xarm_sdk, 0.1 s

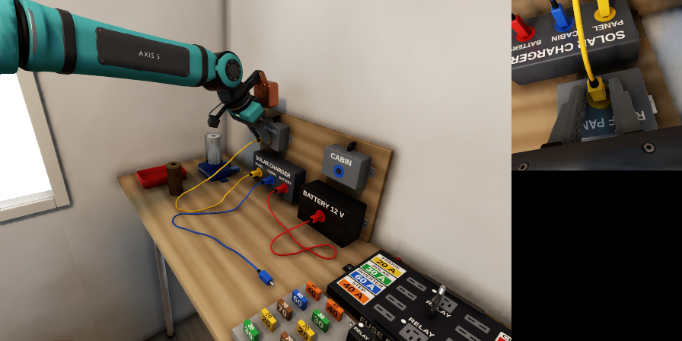R 680 350 176, 56 20 -81, -34 94 0, 26. Camera 440 -390 436, 26 86 -43, 96 -27 3
arm.set_servo_cartesian([679.5, 350.1, 175.6, -179.7, 36.1, -159.7])
arm.set_gripper_position(199)

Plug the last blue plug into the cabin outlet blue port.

arm.set_servo_cartesian([670.0, 346.5, 177.8, -179.6, 36.3, -161.7])
